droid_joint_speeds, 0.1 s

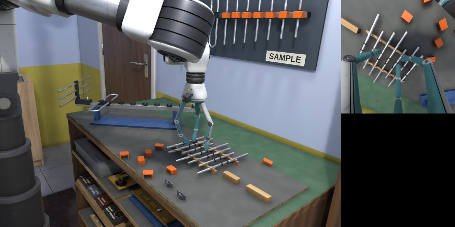R joints 67 56 -89 112 71 -79 -34, 511 -266 67, 0 0 -100, -3 100 0, 51, tips 0 -65 200, 13 7 199, -13 8 199. Torso joints 485. Base. Camera -85 -903 453, 59 75 -32, 79 -61 2

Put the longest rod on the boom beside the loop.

[-0.05, 0.05, 0.00, -0.18, 0.04, 0.10, -0.11, 0.71, 0.000, 0.000, 0.000, 0.000, 0.000, 0.000, 0.000, 0.000, 0.000, 0.000, 0.000, 0.000, 0.00]
